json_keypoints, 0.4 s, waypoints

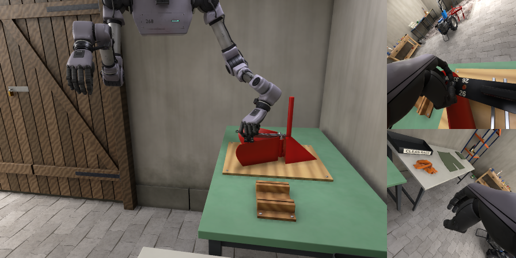R 474 -290 395, 0 -1 -100, 100 0 0, 27, tips 15 26 125, 22 68 126, 5 68 125, -13 68 121, -33 69 109. L 360 345 128, 1 1 -100, -36 93 0, 4, tips 14 -33 108, 22 -59 110, 5 -44 64, -12 -42 56, -28 -40 51. Base. Camera 1425 -64 516, -95 14 -29, 15 99 -3
{"right": {"points": [474.5, -289.4, 514.9, 450.8, -290.0, 395.0, 497.7, -290.1, 394.9], "thumb": [14.6, 25.8, 124.7], "index": [22.3, 67.6, 125.6], "middle": [5.0, 67.9, 125.5], "ring": [-12.7, 68.4, 121.4], "little": [-32.6, 68.5, 108.9]}, "left": {"points": [359.0, 344.4, 248.4, 355.7, 356.4, 128.5, 364.1, 334.2, 128.3], "thumb": [14.3, -32.6, 108.0], "index": [21.9, -58.6, 109.8], "middle": [5.0, -44.3, 63.6], "ring": [-11.7, -41.9, 56.2], "little": [-27.6, -39.6, 51.0]}, "base": [0.0, 0.0, 0.000]}

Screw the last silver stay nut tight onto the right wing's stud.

{"right": {"points": [474.4, -289.5, 514.9, 450.4, -289.9, 395.0, 497.8, -290.0, 394.9], "thumb": [14.8, 25.8, 124.7], "index": [22.6, 68.2, 125.6], "ring": [-13.0, 68.6, 121.9], "little": [-32.8, 68.1, 108.9]}, "left": {"points": [358.9, 344.1, 248.5, 359.3, 354.5, 128.5, 358.7, 334.5, 128.4], "thumb": [16.6, -44.2, 102.5], "index": [20.9, -46.6, 103.1], "middle": [5.0, -43.8, 64.0], "ring": [-11.4, -41.1, 56.7], "little": [-27.4, -39.6, 50.9]}, "base": [0.1, 0.2, 0.000]}
